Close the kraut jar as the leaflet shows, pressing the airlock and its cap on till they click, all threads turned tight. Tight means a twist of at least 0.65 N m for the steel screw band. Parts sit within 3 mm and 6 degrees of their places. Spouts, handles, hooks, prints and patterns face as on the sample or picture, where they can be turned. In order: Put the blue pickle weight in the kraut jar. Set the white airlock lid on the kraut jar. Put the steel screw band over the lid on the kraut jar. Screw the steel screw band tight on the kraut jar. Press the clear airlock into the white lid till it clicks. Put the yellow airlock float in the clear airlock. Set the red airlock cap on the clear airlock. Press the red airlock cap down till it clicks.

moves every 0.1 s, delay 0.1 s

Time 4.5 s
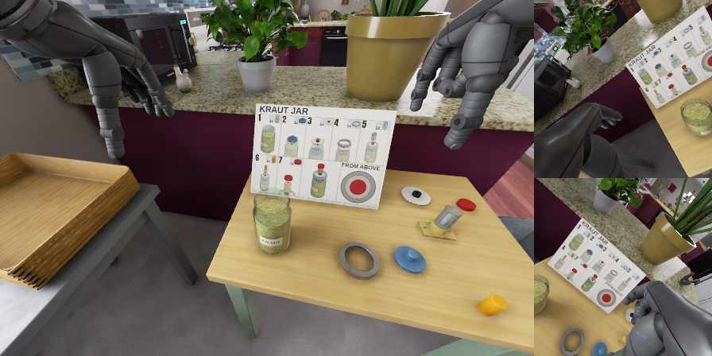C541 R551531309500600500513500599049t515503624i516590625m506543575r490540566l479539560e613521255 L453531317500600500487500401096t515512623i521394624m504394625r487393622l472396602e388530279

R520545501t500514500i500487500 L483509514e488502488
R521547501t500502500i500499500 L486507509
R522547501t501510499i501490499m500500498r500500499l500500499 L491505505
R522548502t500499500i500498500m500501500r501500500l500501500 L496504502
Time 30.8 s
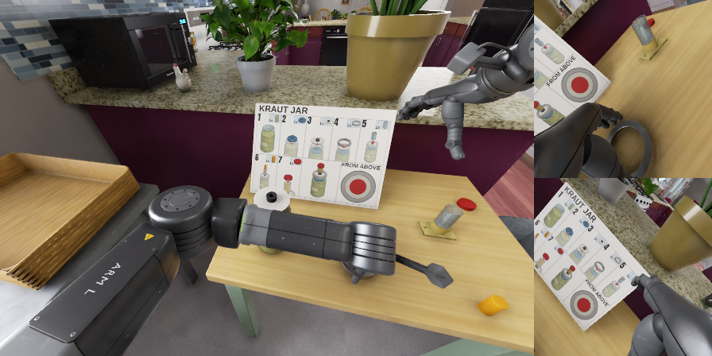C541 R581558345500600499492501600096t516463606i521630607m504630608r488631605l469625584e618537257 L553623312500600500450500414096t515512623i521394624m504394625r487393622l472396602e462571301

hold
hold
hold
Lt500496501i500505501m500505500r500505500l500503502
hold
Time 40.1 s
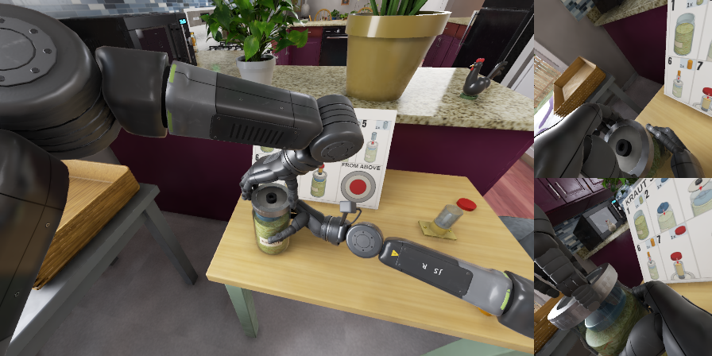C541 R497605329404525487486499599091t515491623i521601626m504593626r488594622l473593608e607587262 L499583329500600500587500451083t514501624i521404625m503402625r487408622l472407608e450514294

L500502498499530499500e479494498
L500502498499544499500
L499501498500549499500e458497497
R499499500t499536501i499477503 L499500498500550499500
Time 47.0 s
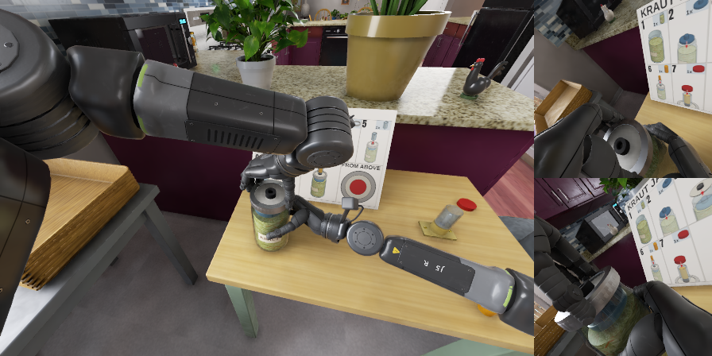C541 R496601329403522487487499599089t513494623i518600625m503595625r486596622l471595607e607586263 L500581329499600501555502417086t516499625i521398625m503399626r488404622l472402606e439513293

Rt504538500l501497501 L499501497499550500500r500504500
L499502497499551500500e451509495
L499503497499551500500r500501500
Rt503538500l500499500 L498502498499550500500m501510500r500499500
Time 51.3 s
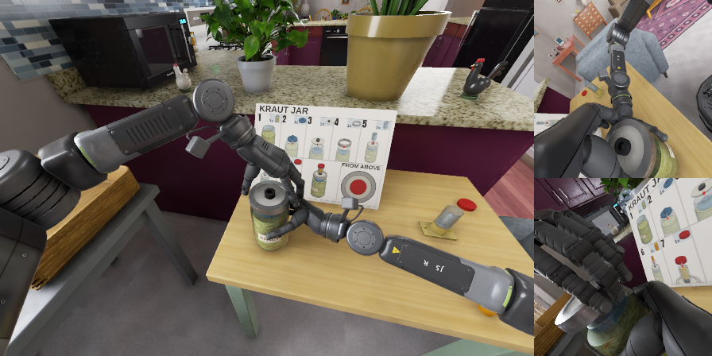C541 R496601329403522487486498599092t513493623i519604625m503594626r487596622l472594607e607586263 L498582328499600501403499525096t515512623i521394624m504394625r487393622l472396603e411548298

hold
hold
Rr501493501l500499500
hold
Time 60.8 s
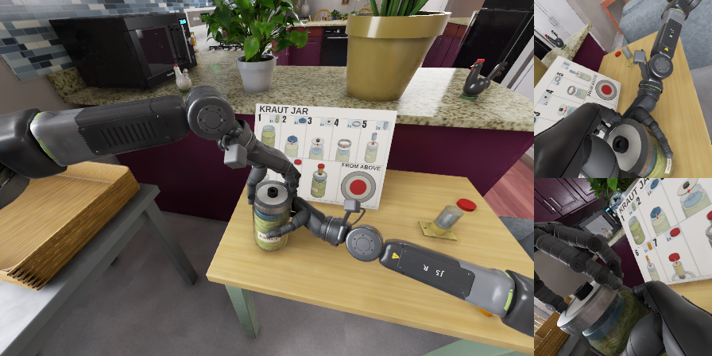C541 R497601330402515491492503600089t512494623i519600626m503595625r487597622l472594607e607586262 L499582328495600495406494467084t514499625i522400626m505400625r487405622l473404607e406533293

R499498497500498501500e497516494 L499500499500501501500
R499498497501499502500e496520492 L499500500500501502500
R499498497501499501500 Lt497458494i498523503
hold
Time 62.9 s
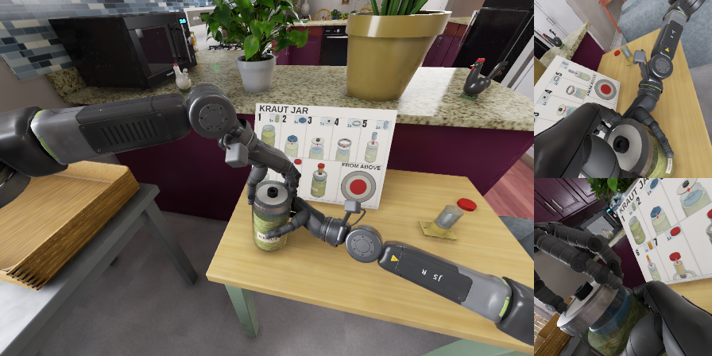C541 R496601329401514491491502600092t512493623i518604625m503594626r487596622l472594607e607590261 L499582328494600495406493467084t516499625i522400626m505401625r487406622l473404607e407533293

hold
hold
hold
Rr501494501l500499500 Li497523503m501518500r501504500
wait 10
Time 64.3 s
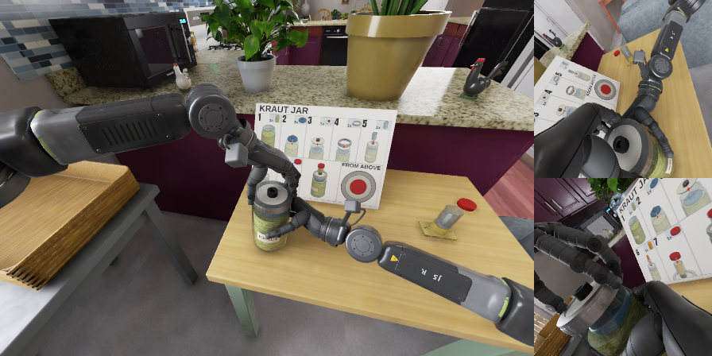C541 R496601329401514491491503600092t512493623i518604625m503594626r487596622l472594607e606590261 L499582328494600495406493468084t516499625i521400626m504401626r487405622l473404607e407533293

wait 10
R500498498502499498500 L499500500501500499500
R501498499503499497500t504537501i500474504r501495500l501499501 L498501499502500498500
R501498499503499497500 L497501499502501497500
R501498498503499497500 L497501499502501498500
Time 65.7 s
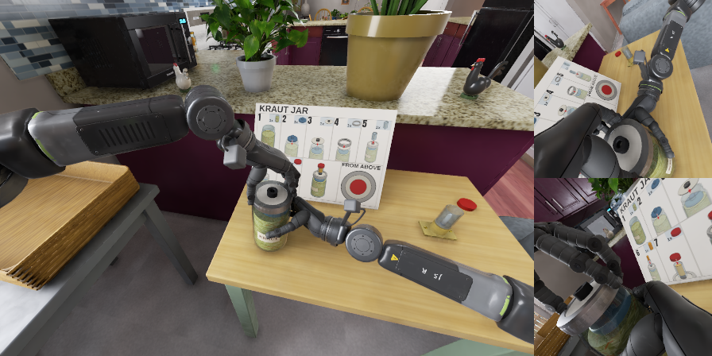C541 R496601329402516491491501600091t512493623i518601625m503594626r487596622l472594607e607589261 L499582328496600496406495467084t515499625i521400626m504401626r487405622l473404607e405534292

Rr501494501l500496501 L498500499502501499500
hold
R501497498501499499500
Ri501478503l500499501 L499500500500500500500
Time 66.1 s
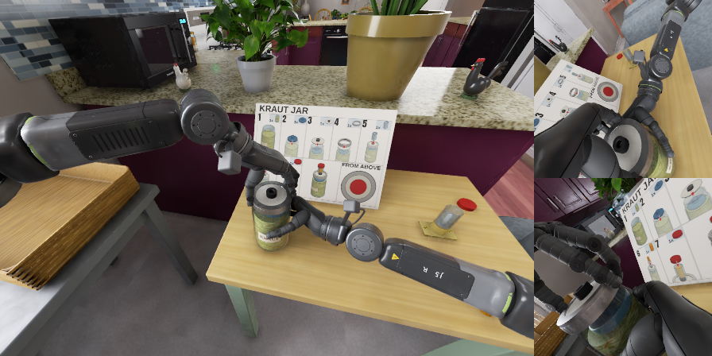C541 R497601329402518491491500600090t513493623i518600626m503594626r486596622l472593607e607587262 L498582328498600498405498468084t516499625i521400626m504401626r487405622l473404607e404534292

R500497498
L499500499
hold
Rt502537501i501480503r501495500l500497501
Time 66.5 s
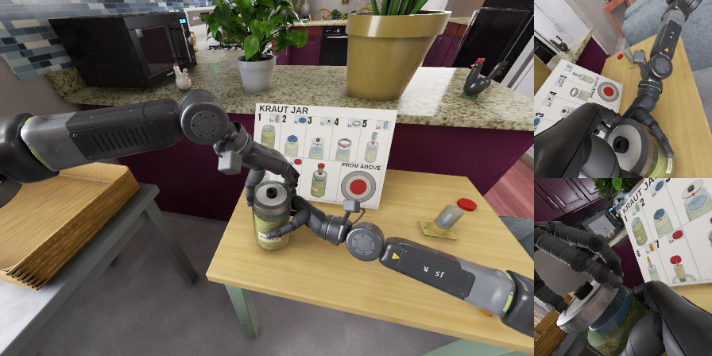C541 R497601330402519491490499600089t513493623i518599626m503594626r486596622l472594607e607586262 L498582328498600498406498467084t515499625i521400626m504401626r487405622l473404607e404534292

R499497498502499497500 L498500499502501498500
R501497499503500495500 L497500499503501495500e491502496
R502496499503500496500r501494500l501499501 L497499499t496458494i499523503m502518499r501505500
hold
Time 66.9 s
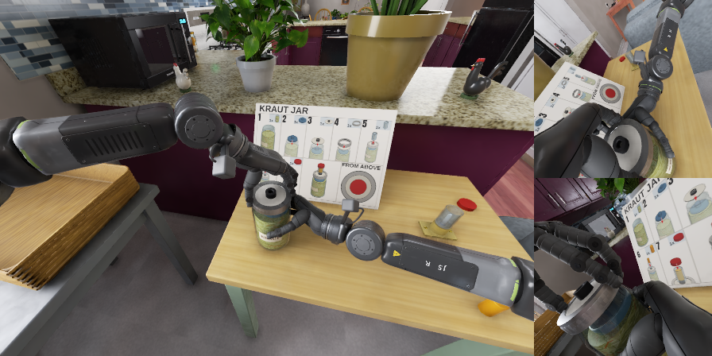C541 R497601330403523492491497600089t513493623i518599626m503594626r486596622l472594607e608576266 L498582328503600501405503467084t515499625i521400626m504401626r487405622l473404607e402535291

L499501499
Rl500497501
hold
hold
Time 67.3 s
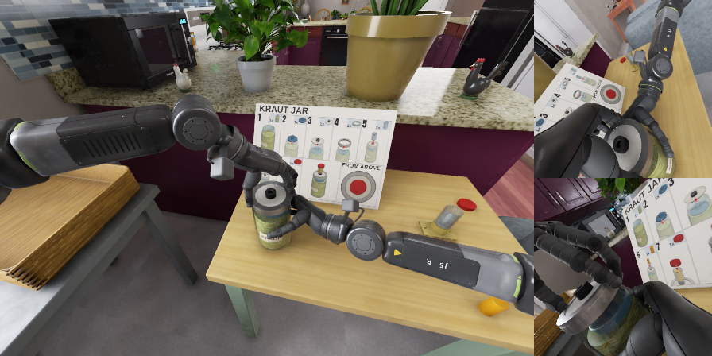C541 R497602330403523492491497600089t514493623i518599626m503594626r486596622l472594608e608576266 L498582328503600501406503467084t515499625i521400626m504401626r487405622l473404607e401535290

R500497498
hold
Rt500537500r501494501l500498501
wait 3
Rm503484498l500496501
hold
hold
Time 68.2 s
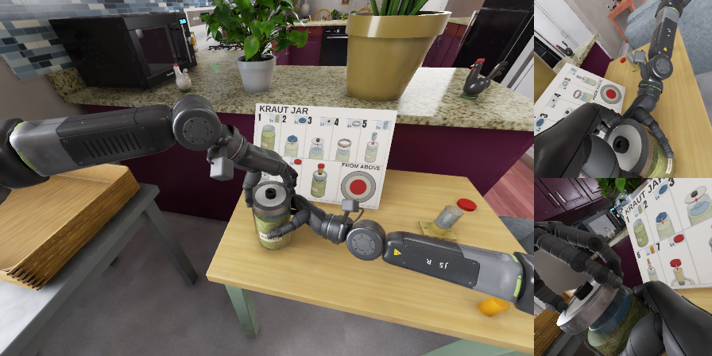C541 R497602330403523492491497600089t513493623i518600626m503595626r486596622l472594607e608576266 L498582328503600501406503467084t515499625i521400626m504401626r487405622l473404607e401535290

Ri501479503l500499501
hold
hold
hold
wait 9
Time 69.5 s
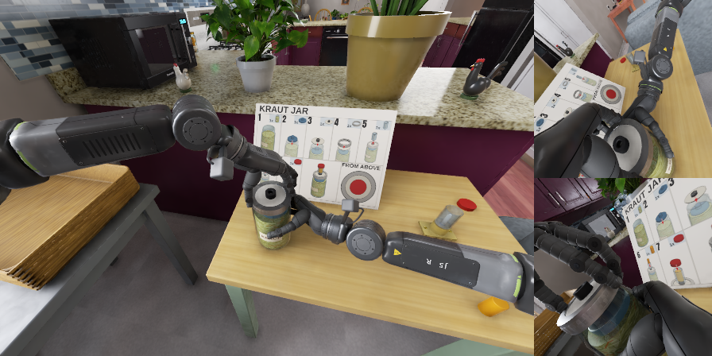C541 R497602330403523492491497600089t513494623i519600626m503595626r487597622l473594607e608576266 L498582328503600501406503467084t515499625i521400626m504401626r487405622l473404607e401535290

hold
Rm502484498r501494501l501497501
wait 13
R500497497499499499500 L499500500499500500500
R500497497498499498500 L499500501498500499500
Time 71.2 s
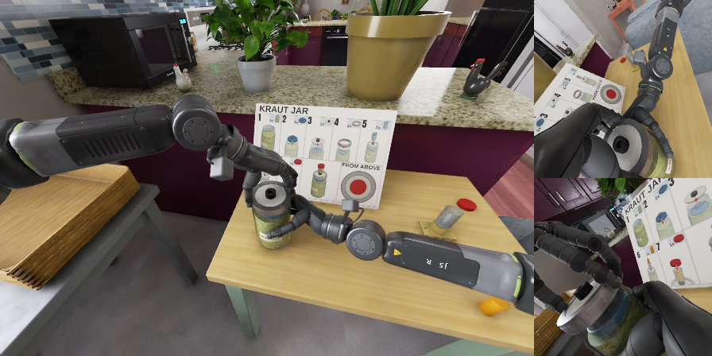C541 R497602330403524491491498600089t513494623i519600626m503595626r487597622l473594607e608575267 L498582328504600500406503467084t515499625i521400626m504401626r487405622l473404607e401535290

hold
hold
hold
hold
Lr501506501
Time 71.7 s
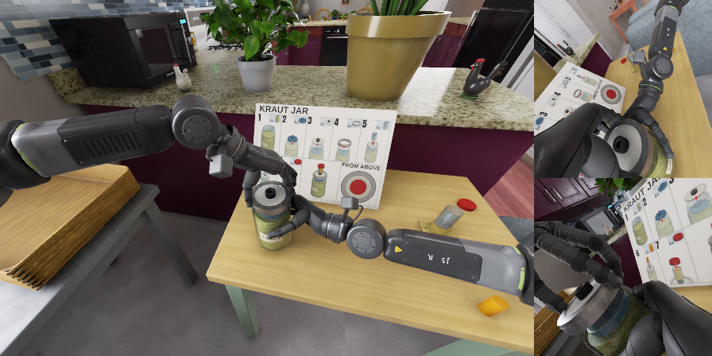C541 R497602330403525491491500600089t513494623i518600625m503595626r487597622l472594607e608572268 L498582328505600499406504467084t515499625i521400626m504401626r487406622l473404607e401536290

Ri500479503r501494500l499497501
hold
hold
Lr501504500
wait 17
Rt502536500r501493501l501497501
hold
hold
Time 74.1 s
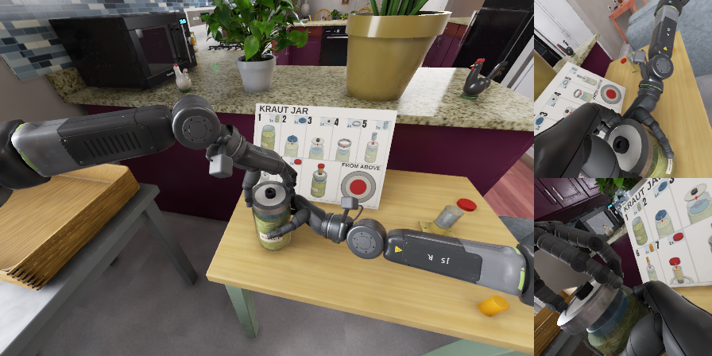C541 R497602330403525491491500600089t513494623i518600625m503595626r487597622l472594607e608572268 L498582328504600499406504467084t515499625i521400626m504401626r488405622l473404607e401536290

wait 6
L499499499500501500500
hold
hold
hold
R501497498 Lt498458494i497522502r501505500
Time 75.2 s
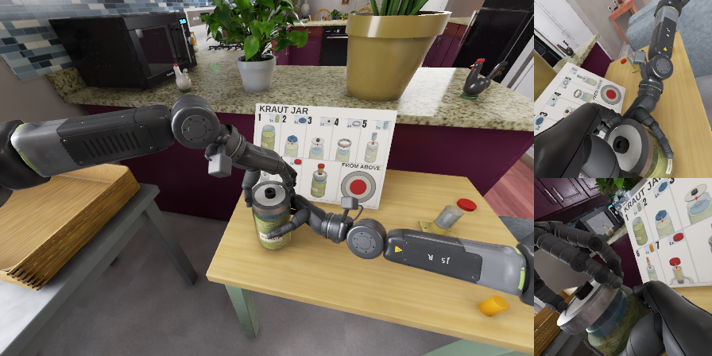C541 R497602330403525491491500600089t513494623i518600625m503595626r487597622l472594607e608571268 L498582328505600498406504467084t515499625i521400626m504401626r488405622l473404607e401536290

hold
hold
hold
R497499497500499503500 L501502500500501503500
R497502497500499505500 L502505500500501505500
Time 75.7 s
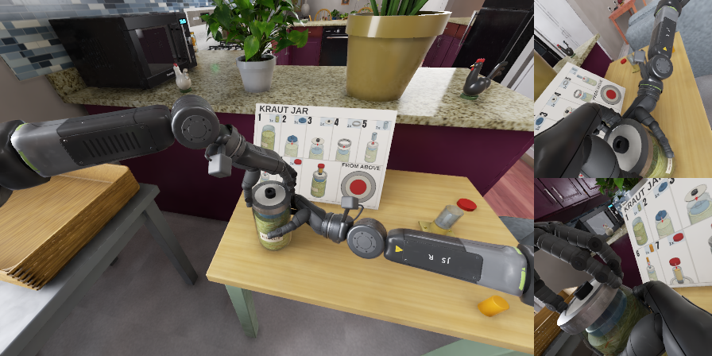C541 R497602330403523491490500600089t513494623i518600625m503595626r487597622l472594607e608575267 L498582328504600498406503467083t515500624i520401626m504401625r488406622l473404607e402536291

R500505498 L502507499500501504500
R501504499501500501500 L501506499
R500502498 L499504499
Rt501527502i501484503m501488499r501495500l500498501 L499503499t497467498i499515503m502513500
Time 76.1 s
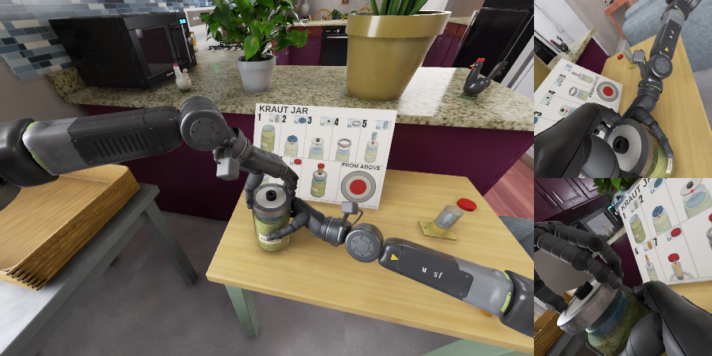C541 R497604330403521491491500600089t513494623i518600625m503595626r487597622l472594607e607586262 L498585328500600498405500467083t515499624i520401626m504401625r488406622l473404607e403535292

R500499498t500509502i500495502m501496500r500498500l500499500 Lt499489500i499505501m501504500r500501500
Rt500499500i500501500m500501500r500501500l500501500 Lt500501500i499500500m500499500r500499500
Rr500501500 L499500499500500501500t500501500i499500500m500499500r500499500l500499499
Rt501500500i501497501m500502500r500502500l501499500 Lt499502500i500499500m500498500r500498500l500498499
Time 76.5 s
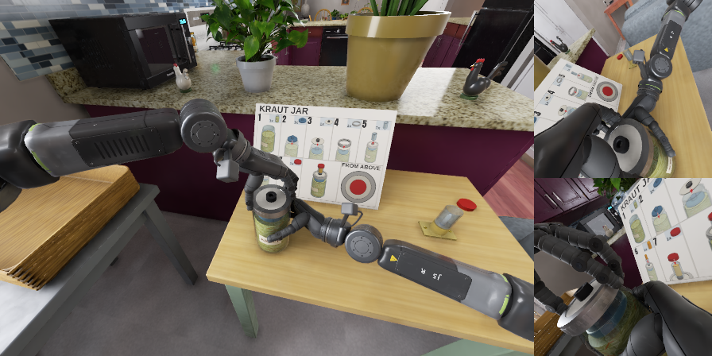C541 R497604330402520491491500600096t511490623i517606624m503596626r486598622l472595607e607588262 L498585328500600498405500468088t517502624i520399626m504400625r487405622l473404607e403536292

Rt502500501i501497501m500503500r500503500l500502499 Lt499501500i500499500m500498500r500497500l500497499
Rt503497500i502501500m500507500r500506500l500506497 Lt499506500i500498499m500495500r500493500l499493497
Rt505494498i503508495m501512498r501511498l500511495 Lt499512498i500497499r500490500l499492496
Rt506493497i504514492m501514496r501513496l500515491 Lt499509498l499494497
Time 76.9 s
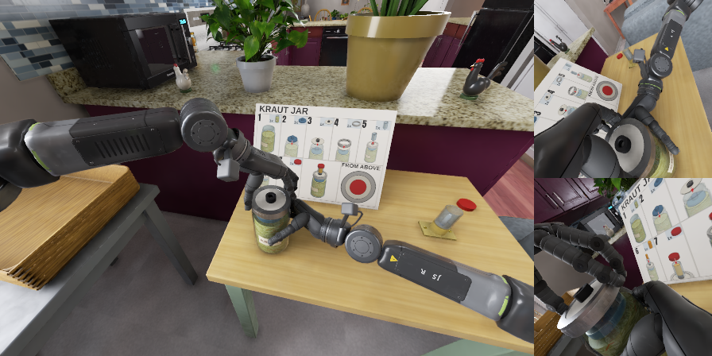C541 R497603330402520491490499600096t512484621i519607623m503603625r486604622l472601604e607589262 L498585328500600498405499468096t516509624i521398625m504395625r487398622l472399604e403536292

Rt505493496i503512492m501510496 Lt500504499i500496499
Rt501497498i501504498l499506496 Lm500499500l500498499
Rt499501500i500497502
Rt500502501i500495504 Lt500499500i500499500
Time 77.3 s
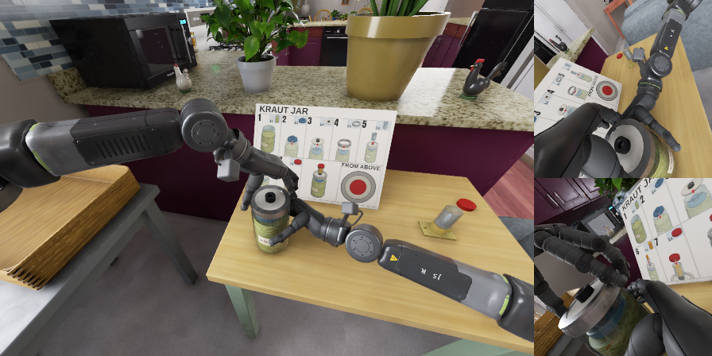C541 R497604330403520491490499600096t516479619i521617618m504613621r487613618l472611597e607588262 L498585328499600498405499468096t515513623i521395625m504394625r487394622l472396602e403536292

hold
Rt500501500i500498501
Rt499501500
hold
hold
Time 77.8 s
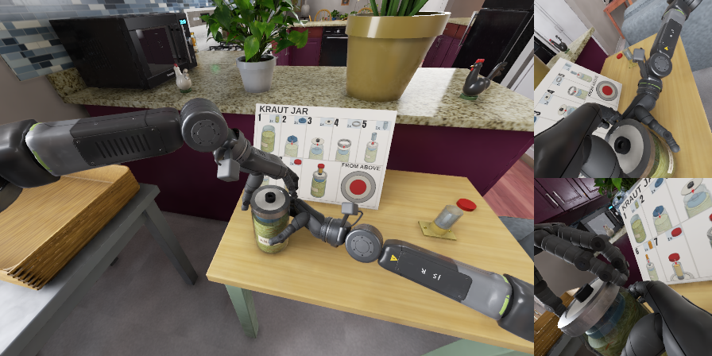C541 R497604330403520490490499600096t515481619i521613620m504613621r487613618l472611597e607588262 L498585328500600498405499468096t515512623i521394624m504394625r487394622l472395602e403536292

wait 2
R502500499 L500499499
R514497500e505511488 L500493499
R528494501e509518478 L500486500
R541492503e512516473 L499484507
R546490503t500502502i500497502m500497502r500497502l500493505 L498488517
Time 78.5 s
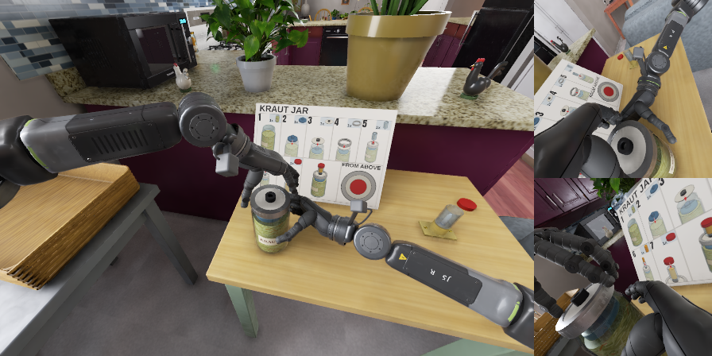C541 R503602330403521491490500600096t515481619i521613620m504613621r487613618l472611598e609592257 L498582328500600498405499468096t515512623i521394624m504394625r487394622l472395602e403534292

R541489503500500498500t500504503i500495503m500495503r500495503 L494498527
R532488501500501495500t500505503i500495503r500495503 L488510533
R533488502500502490500t500505502i500497501m500499500r500496502 L482520534e501515504
R539490501499503485500t500510503i500495502m500497501 L477526531e499515503
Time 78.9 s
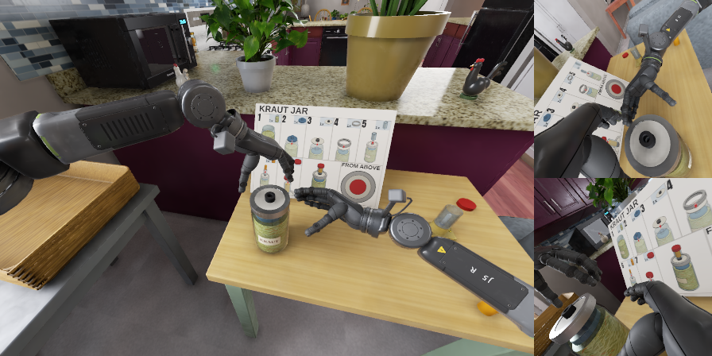C541 R521597332404526492491500600096t515485622i521608623m504609624r487609621l472604602e618588248 L494582341500600498405499468096t515512623i521394624m504394625r487394622l472395602e406538294

R543491501498504482500t500502501i500498501 L475529525e495517501
R543492501498504482500t500506502i500498501m500498501 L475530518e492519499
R542493501499504482500t500512502i500495501m500497500 L478528510e492515498
R542494501499504481500t500518504i500491503m500496501 L481523504e490512496
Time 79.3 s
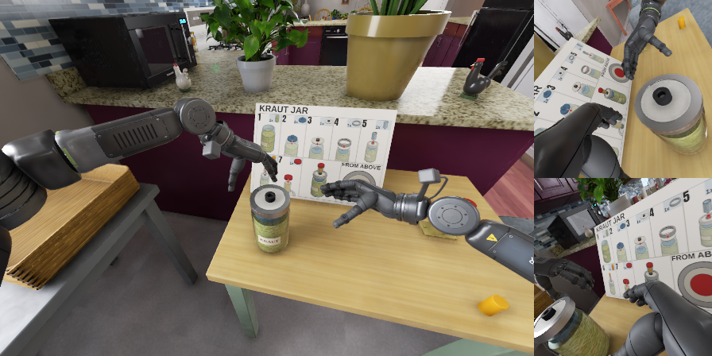C541 R540595333413549496497504600096t515491624i521605624m504607625r487607621l472604602e626573243 L484594351500600498405499468096t515512623i521394624m504394625r487394622l472395602e403546294

R542496501498504481500t500494499i500502500m500500501 L486518499e491508496
R543497501498504481500 L489515497
R542497501499504482500m500502500 L495507498
R542500500499504482500 L498502499
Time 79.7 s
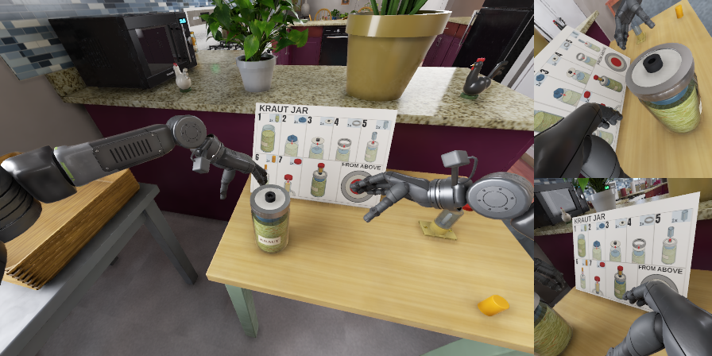C541 R559593334429571500505506600096t515490624i521603625m504606626r487607621l472604602e629566239 L479601351500600498405499468096t515512623i521394624m504394625r487394622l472395602e400548292

R542501500498504481500
R541501500498504481500
R541500500499504481500
R542499500499504481500e502488497
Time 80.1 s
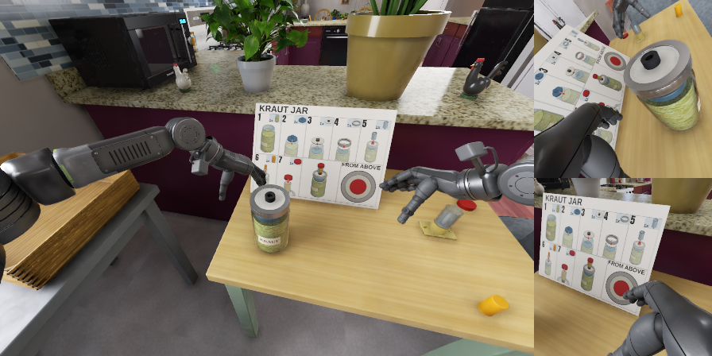C541 R578594334451587502513505599096t515488623i521604625m504606626r487607621l472604602e630562237 L478601351500600498405499468096t515512623i521394624m504394625r487394622l472395602e400548292

R542499500498504481500
R541499500498504482500
R540500500498504482500
R540500500499504481500
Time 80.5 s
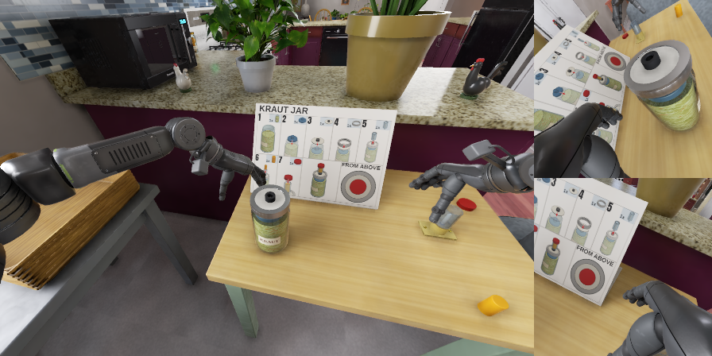C541 R594594335473596502519504598096t515488623i521604625m504606626r487607621l472604602e631558237 L478601351500600498405499468096t515512623i521394624m504394625r487394622l472395602e400548292

R537501500499503484500
R533503499499503487500
R525506499499502492500
R517508500500501496500
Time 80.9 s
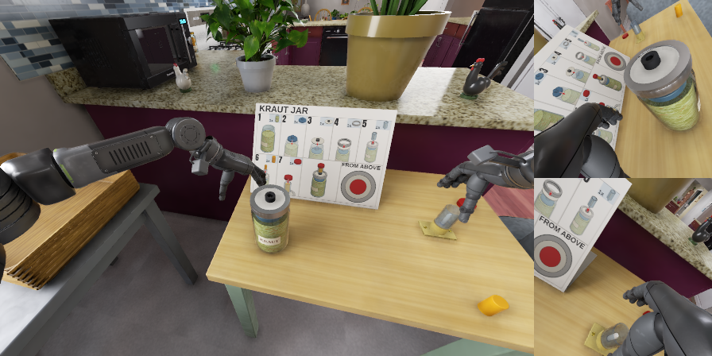C541 R613595335498600500525500597096t515488623i521604625m504606626r487607621l472604602e631557236 L478601351500600498405499468096t515512623i521394624m504394625r487394622l472395602e400548292

R508506500500500498500
hold
R499500499
hold
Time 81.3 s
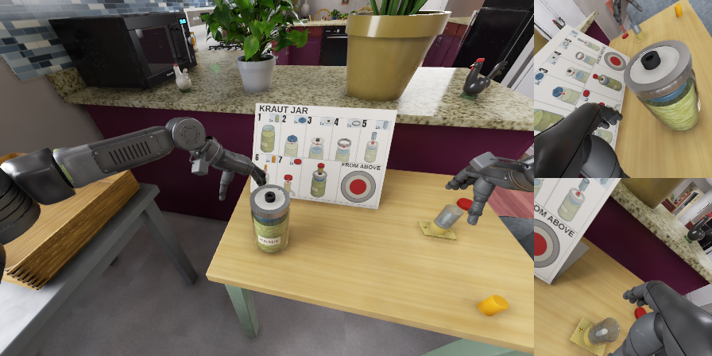C541 R616597335500600500525500597096t515488623i521604625m504606626r487607621l472604602e631558235 L478601351500600498405499468096t515512623i521394624m504394625r487394622l472395602e400548292

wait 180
Rr500499500
Ri501502499m501500499r500486502l501497502
Ri502502499m502500499r501454492l503473507
Ri503502499m502500500r502439468l506444494
Ri502503499r502451449l507439465
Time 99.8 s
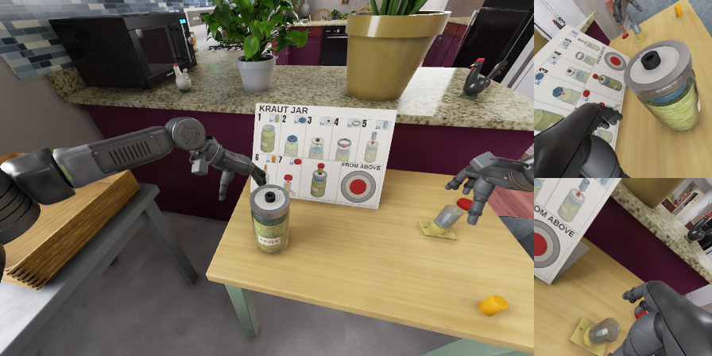C541 R616597335500600500525500597096t515488623i522602625m505606625r488562613l474576609e631558235 L478601351500600498405499468096t515512623i521394624m504394625r487394622l472395602e400548292

Rr502477457l505463454
Rr501495477l501490464
Rl500500487
Rl500501496
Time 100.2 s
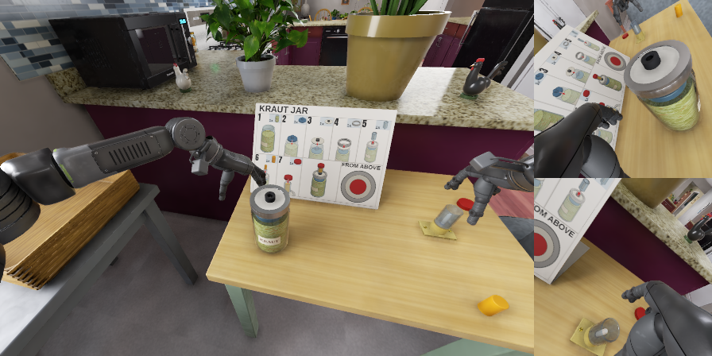C541 R616597335500600500525500597096t515488623i523603625m506606625r490540570l478539562e631558235 L478601351500600498405499468096t515512623i521394624m504394625r487394622l472395602e400548292

Rr500500498l501500498
Rr500500498l500501497
Rr500500498l500500498
Rr500500498
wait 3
Rt500509501i500497500m501496500
Rt500515501i500491500m501490500
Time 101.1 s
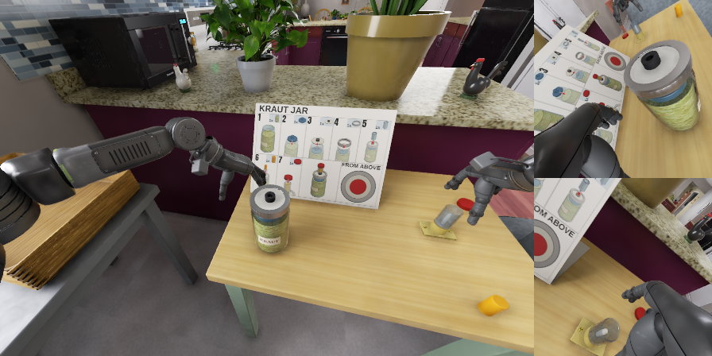C541 R616597335500600500525500597096t515489623i523603625m506605625r490540567l479539560e631558235 L478601351500600498405499468096t515512623i521394624m504394625r487394622l472395602e400548292

Rt500509501i500490500m500488500
Rt499507500m500489500
Rt500509501i500502500m500497500r500501499
Rt500502500i501502500m500499500
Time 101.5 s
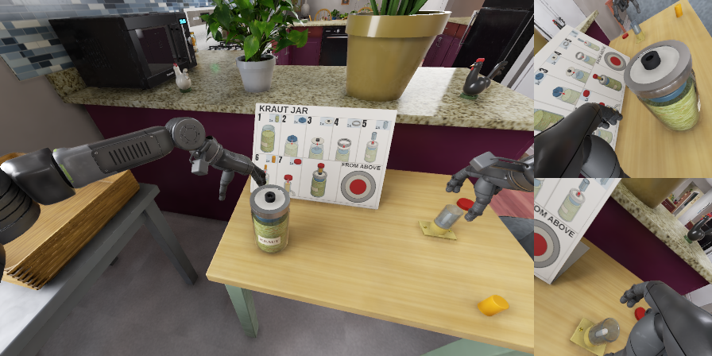C541 R616597335500600500525500597076t515502624i523593626m506592625r490540566l479539560e631558235 L478601351500600498405499468096t515512623i521394624m504394625r487394622l472395602e400548292

R500503499t500505500i500494500m500495500
R500512499t500504500i500490500m500489500
R499520498i500490500
R499522498t500505500i500497500m500495500
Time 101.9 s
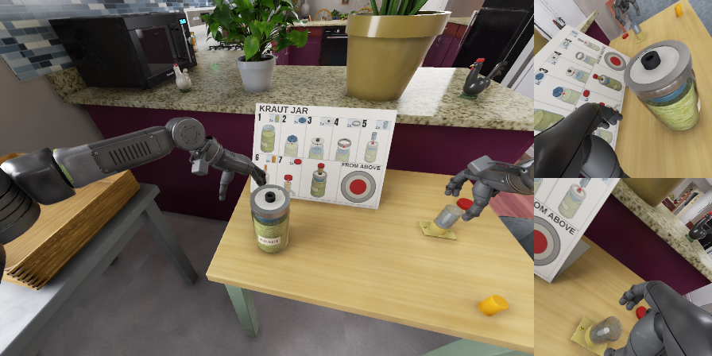C541 R616600335500600500525500597065t515507624i523587626m506586625r490540566l479539560e631558235 L478601351500600498405499468096t515512623i521394624m504394625r487394622l472395602e400548292

R500518499t500504500i500497500m500498500
R500512499t500505500m500497500
R499507499t501513499i500493500m500492499r500500498l500501498
Rt500501500i500498500m500499500r500500501l501500500
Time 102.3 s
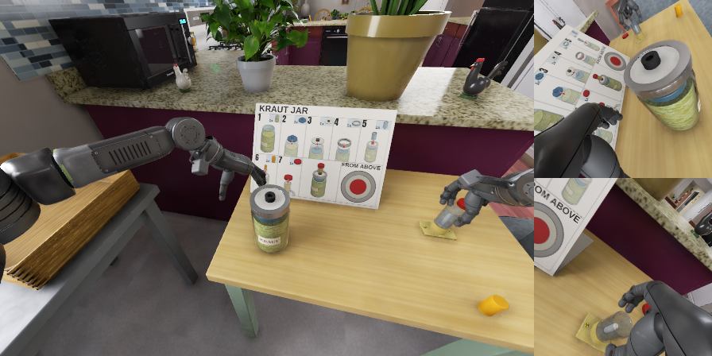C541 R616607335500600500525500597055t515512624i523583626m506581625r490540566l479539559e631560235 L478601351500600498405499468096t515512623i521394624m504394625r487394622l472395602e400548292

Rt500497500m500502500r500500501
Rt499498500i500498499m500500501l500500501
Rt500504500i500495500m500495500
Rt500505500m500495500
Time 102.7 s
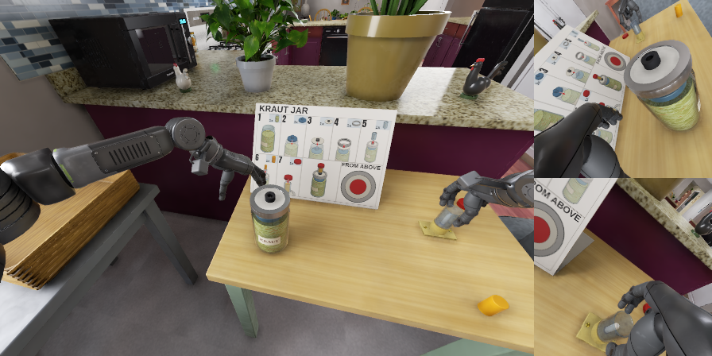C541 R616607335500600500525500597048t515515624i523579625m506578626r490540566l479539559e631561235 L478601351500600498405499468096t515512623i521394624m504394625r487394622l472395602e400548292

Rt500505500i500495500m500494500
Rt500504500i500495500m500495500
Rt500504500i500494500m500495500
Rt500504500i500495500m500495500
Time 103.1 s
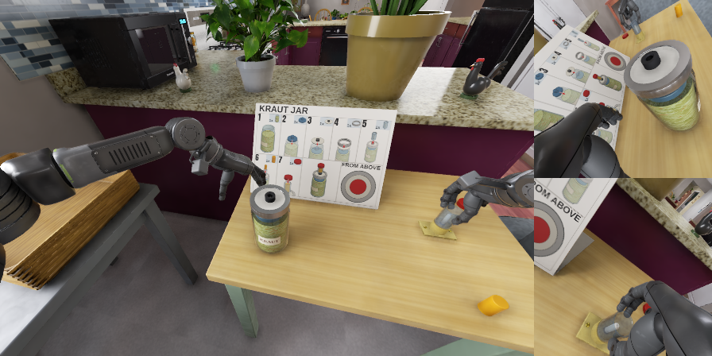C541 R616607335500600500525500597037t515521624i523572626m506571625r490540566l478539559e631561235 L478601351500600498405499468096t515512623i521394624m504394625r487394622l472395602e400548292

Rt500504500i500494500m500495500
Rt500499500i500497500m500495500
Rt500511498i500494499m500495498r500500499
Rt502528492i499488496m499489495r500500497l501500498
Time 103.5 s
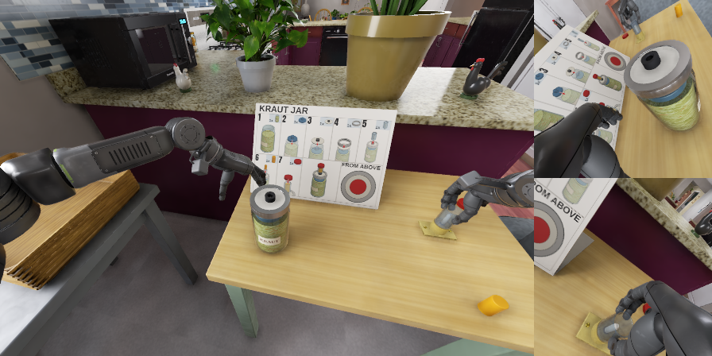C541 R616607335500600500525500597033t515520625i524568626m506568626r490540566l478539559e631561235 L478601351500600498405499468096t515512623i521394624m504394625r487394622l472395602e400548292

Rt504542483i498481493m499483492
Rt505541483i497481493m499482492r500500497l501501497
R500498500t505541483i497479493m500480492r500500497
R500494500t504539484i497478493r500500497l501500498
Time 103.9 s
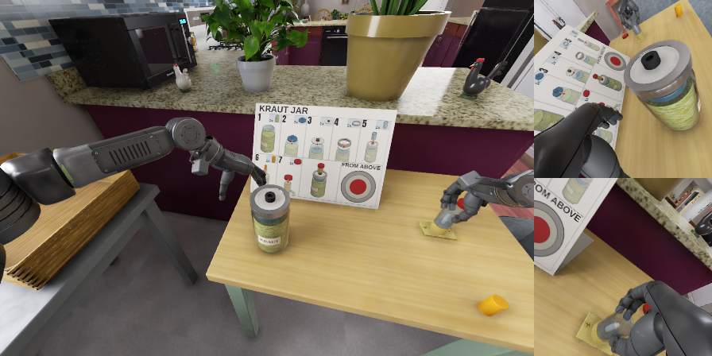C541 R616607335500600500525500597029t515524624i524569625m506568625r490540562l479540556e631560235 L478601351500600498405499468096t515512623i521394624m504394625r487394622l472395602e400548292

R499488499t503532489i498482495m500484494r500500497l500500498
R499484499t503529490i498484495m499486494r500500497l500500498
R493483499l500500498
R484483499t503530490r500501497l500501498
